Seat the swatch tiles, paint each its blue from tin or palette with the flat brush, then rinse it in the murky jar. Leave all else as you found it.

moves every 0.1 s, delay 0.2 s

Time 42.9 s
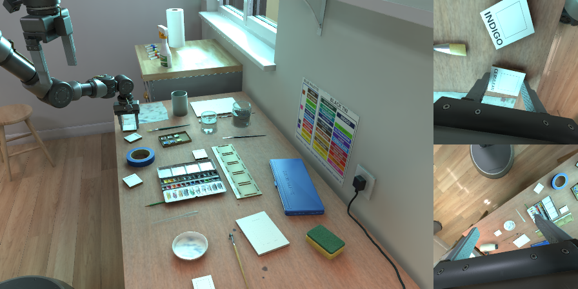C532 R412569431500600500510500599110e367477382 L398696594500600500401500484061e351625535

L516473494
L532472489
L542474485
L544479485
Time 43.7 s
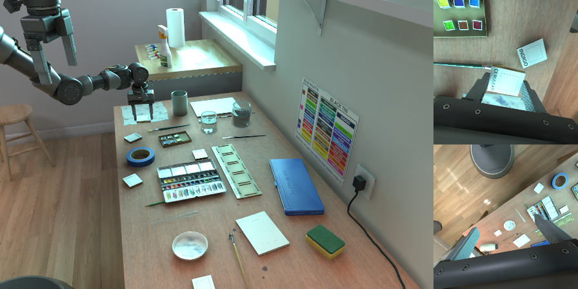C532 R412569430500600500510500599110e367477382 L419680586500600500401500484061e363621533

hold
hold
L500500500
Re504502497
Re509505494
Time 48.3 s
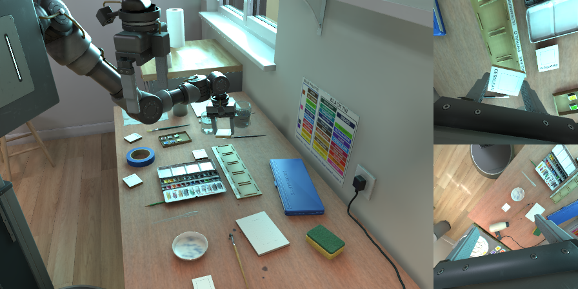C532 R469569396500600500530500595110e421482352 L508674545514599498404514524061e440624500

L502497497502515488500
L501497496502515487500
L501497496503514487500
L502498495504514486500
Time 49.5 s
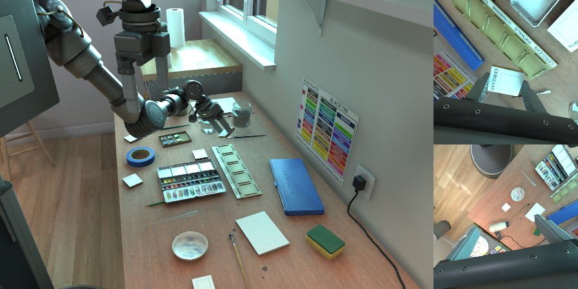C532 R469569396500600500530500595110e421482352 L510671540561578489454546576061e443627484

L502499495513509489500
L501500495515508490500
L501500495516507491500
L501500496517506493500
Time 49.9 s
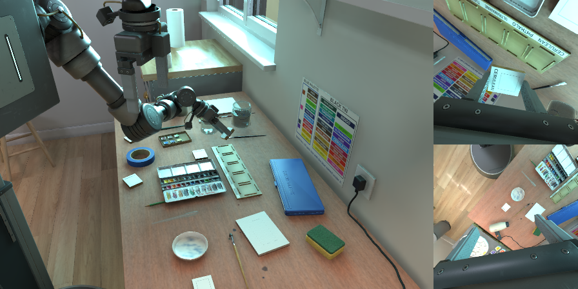C532 R469569396500600500530500595110e421482352 L511671537573568491474539588061e440629482

L502500497518506495500
L502501497519506497500
L502502497520505499500e483508483
L501502498520504501500
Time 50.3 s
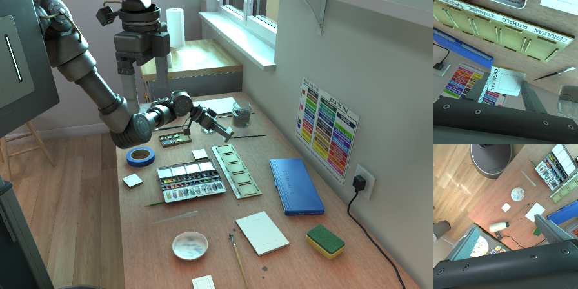C532 R469569396500600500530500595110e421482352 L512671536579562499486519597061e432634477

L501502499519504503500
L501503500518505506500
L501504500517505508500
L500504501516506509500
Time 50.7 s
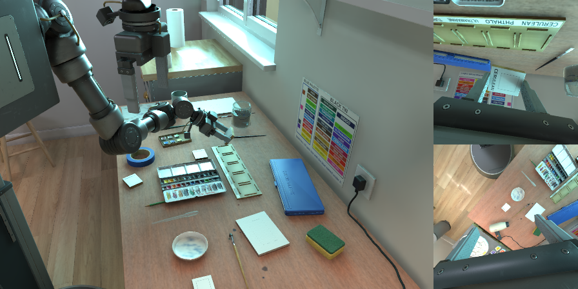C532 R469569396500600500530500595110e421482352 L512672535579561511493491599061e425637471

L500505501515507511500
L500504502514507512500e490503510
L500505502513508513500e493501514
L500505503511509514500
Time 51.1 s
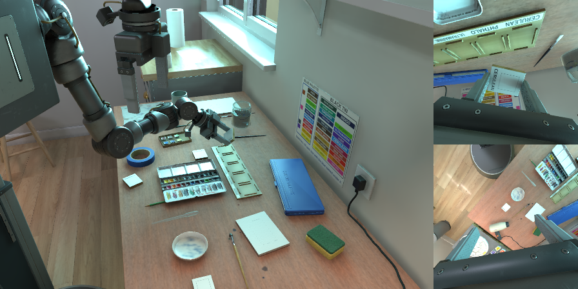C532 R469569396500600500530500595110e421482352 L513674535572567519505468595061e419639472

L499505504509510514500
L498506503507511515500
L499505503506512515500
L499504504504512515500
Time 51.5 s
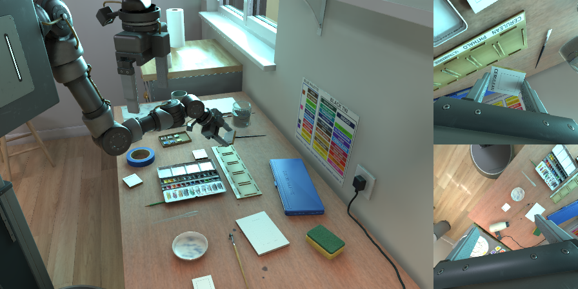C532 R469569396500600500530500595110e421482352 L513675536562575522521457588061e417639479

L498504504503513515500
L498504504501514514500
L497504505500514514500
L497504505500514514500
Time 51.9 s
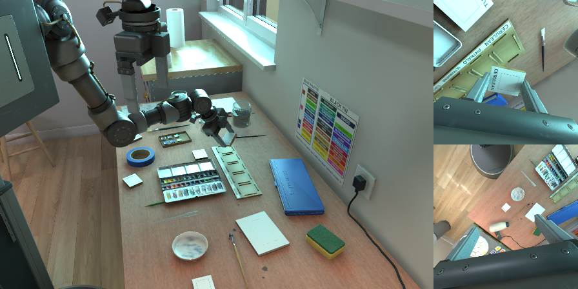C532 R469569396500600500530500595110e421482352 L512678538547586519547458577061e420636489

L497504504499515513500
L497504504499515513500
L497503505498515513500
L496504506498515513500
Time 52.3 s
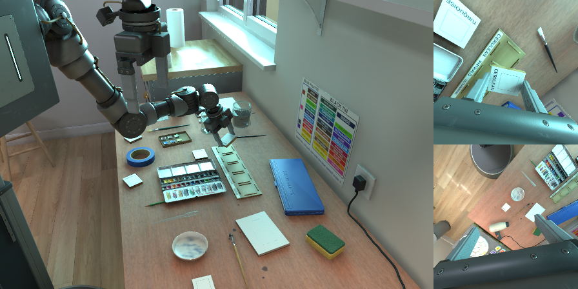C532 R469569396500600500530500595110e421482352 L511680540532594511569469565061e428632495

L496505506498516512500
L497507506498516512500
L498510507499515511500
L498514508499515511500
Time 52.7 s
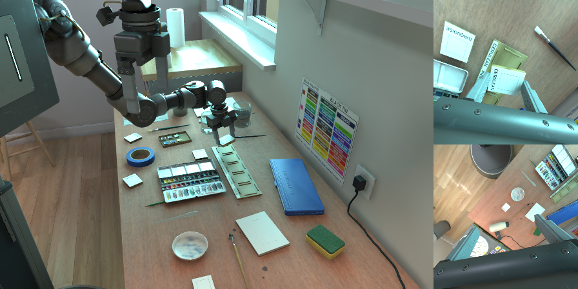C532 R469569396500600500530500595110e421482352 L510682542516599503586485548061e436625503

L499518507499511508500
L499517505500507504500
L499511502
L499504500
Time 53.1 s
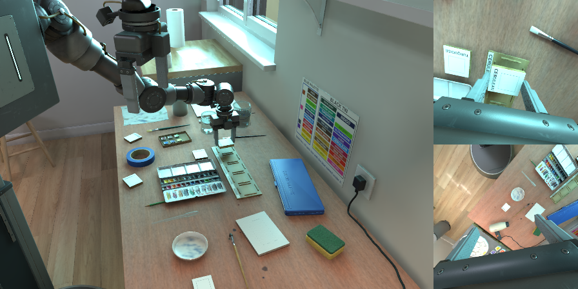C532 R469569396500600500530500595110e421482352 L509688545501600500595499530061e443616512

L500499500500500500500
hold
hold
hold
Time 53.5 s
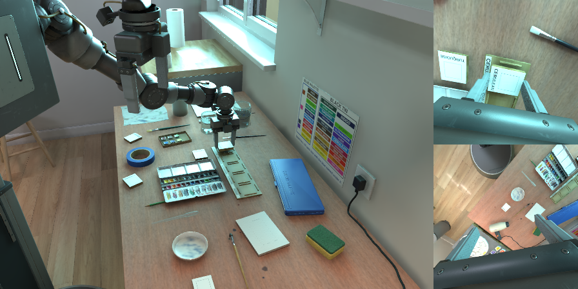C532 R469569396500600500530500595110e421482352 L509691546500600500596500527061e444614513

L501504500
L502508501
L502509501
L501508501
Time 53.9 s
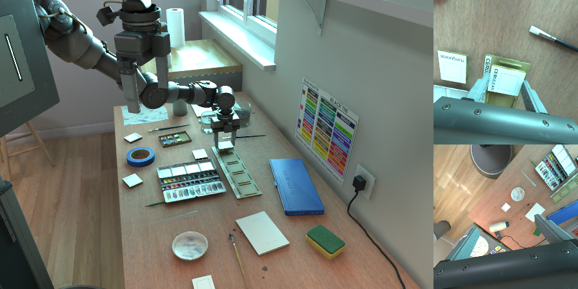C532 R469569396500600500530500595110e421482352 L509691546500600500596500527061e445614513

L500505500
hold
hold
hold
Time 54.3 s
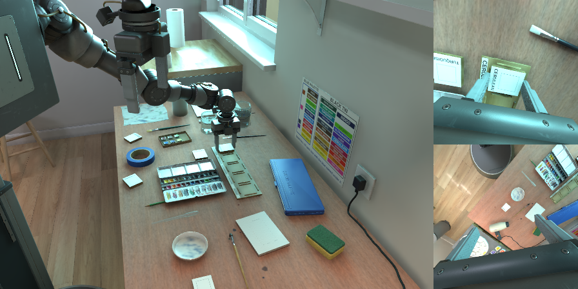C532 R469569396500600500530500595110e421482352 L509694546500600500596500527061e446612514

L500501500500500500510
L500501500500500500509
hold
hold
L500494499
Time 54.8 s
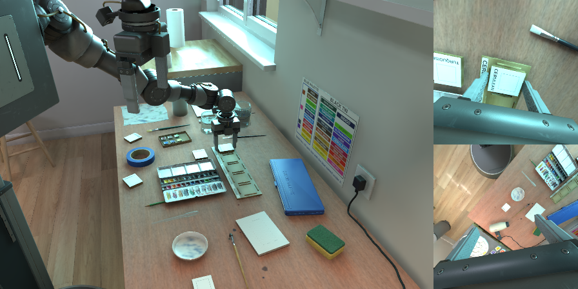C532 R469569396500600500530500595110e421482352 L509694546500600500596500527070e446612514

L499483498
L488477494501500500506
L469479489503499500500
L453489485503498500500
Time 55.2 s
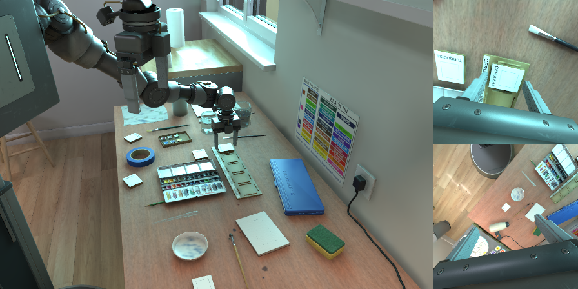C532 R469569396500600500530500595110e421482352 L509690546500600500596500528070e445613514

L445499484500498501500
L450506485
L462510487498500501500
L478508491498501501500
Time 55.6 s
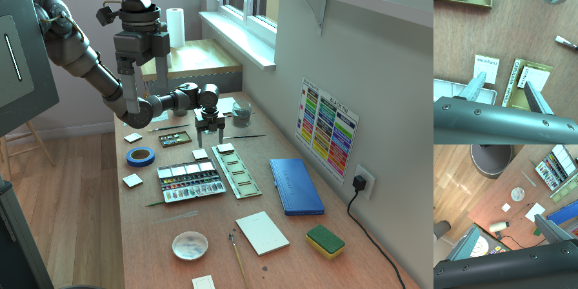C532 R469569396500600500530500595110e421482352 L491686540500600502596499529076e431628502

L490505495
L498501499
hold
hold
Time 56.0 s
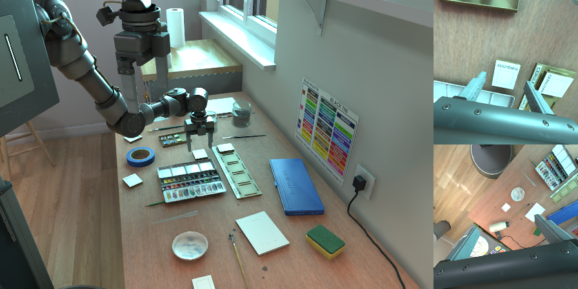C532 R469569396500600500530500595110e421482352 L483689537500600500596500529076e425633495

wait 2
L500507499
L500514499
L499518500
L499515501500499499500
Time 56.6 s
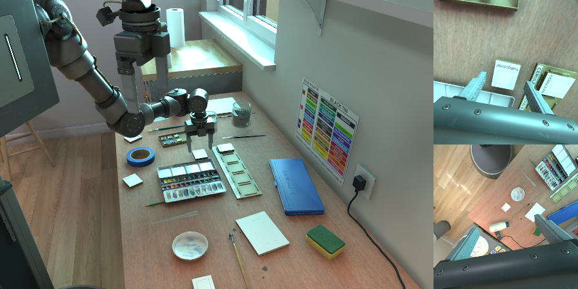C532 R469569396500600500530500595110e421482352 L483691537499600500596501529076e425633495

L499509500
hold
hold
L500500499500500500460
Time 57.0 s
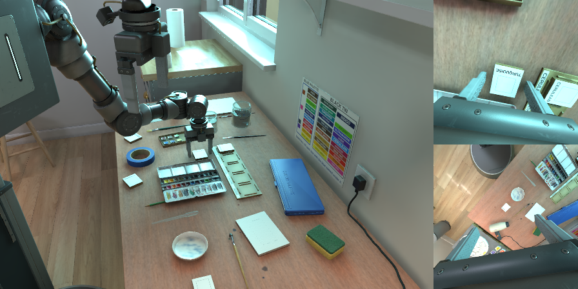C532 R469569396500600500530500595110e421482352 L483696537500600500596500530076e422633499

L500500500500500500460
L500500500500500500460
L500500500500500500460
L500500500500500500460
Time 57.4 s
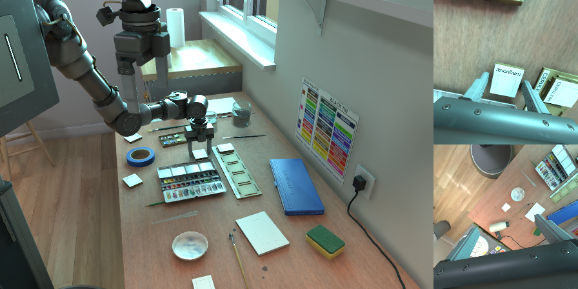C532 R469569396500600500530500595110e421482352 L483696537500600500596500530059e422633499

L500500500500501500490
L500500500500501500490
L500500500500500500490
hold
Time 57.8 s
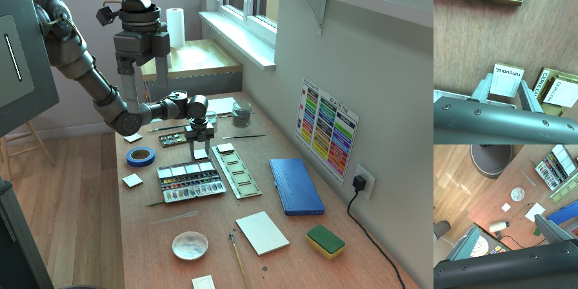C532 R469569396500600500530500595110e421482352 L483696537500600500596500529051e422633499

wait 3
L501489499
L502479498500499500500
L506475494500493500500
L511479490500486499500
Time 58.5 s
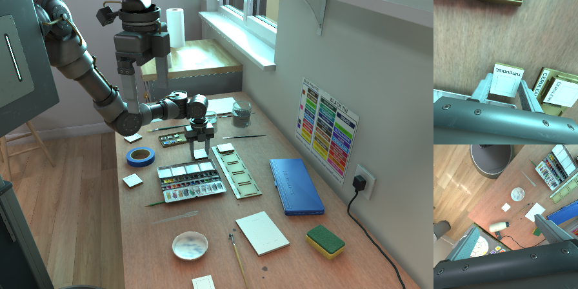C532 R469569396500600500530500595110e421482352 L483695537500600500596500529051e422633498

L515484486500482499500
L517489485500481499500
L518492485500481498500
L520493483500480498500
